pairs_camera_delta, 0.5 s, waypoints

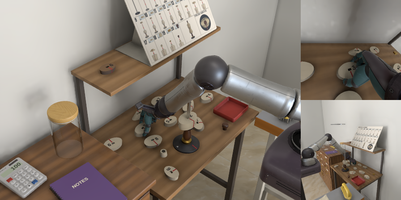R -31 118 1604, -30 80 52, -21 -58 78, 41, tips 15 9 124, 15 85 125, 6 44 71, -10 40 63, -21 39 57. Base. Camera 1070, 0 -80 -60

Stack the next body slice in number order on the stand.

position x=+8 y=-31 z=-56 grip=-15 thumb thumb_x=+1 thumb_y=+12 thumb_z=-1 index index_x=+1 index_y=-11 index_z=-1 middle middle_x=+0 middle_y=+0 middle_z=-5 ring ring_x=+0 ring_y=+0 ring_z=-5 little little_x=+0 little_y=+1 little_z=-4 | base forward=+0 left=+0 turn_left=+0.0
